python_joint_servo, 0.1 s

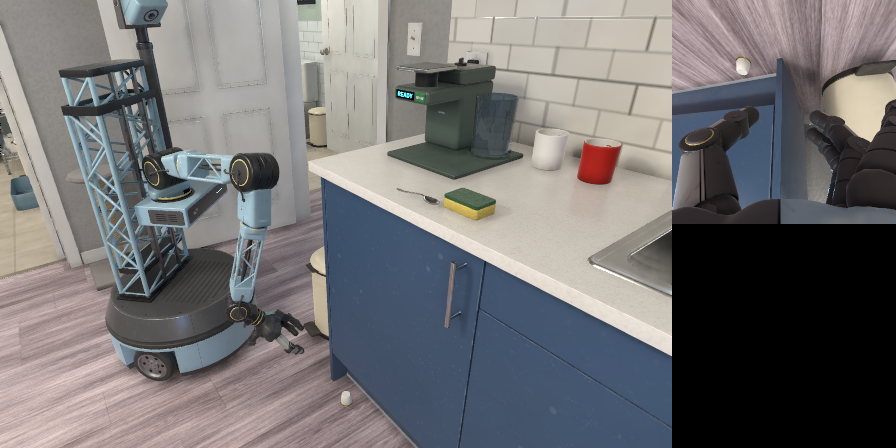R joints 26 76 -14 114 -59 -59 -89, 576 -218 230, 59 32 -74, -46 89 3, 70, tips 0 -46 176, 30 126 155, 0 46 178, -30 47 178. Torso joints 160. Camera 987 -1391 1319, -18 88 -45, 98 19 -3
arm.servo_j([0.457, 1.319, -0.252, 1.997, -1.032, -1.029, -1.553])
arm.gripper.move(0.070)
arm.move_thumb(0.000, -0.046, 0.176)
arm.move_index(0.030, 0.126, 0.155)
arm.move_middle(0.000, 0.046, 0.178)
arm.move_ring(-0.030, 0.047, 0.178)
torso.move(0.160)

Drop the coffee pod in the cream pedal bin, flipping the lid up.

arm.servo_j([0.460, 1.410, -0.284, 1.811, -1.134, -1.053, -1.473])
arm.gripper.move(0.069)
arm.move_thumb(0.000, -0.047, 0.176)
arm.move_index(0.030, 0.127, 0.155)
arm.move_ring(-0.030, 0.046, 0.179)
torso.move(0.156)
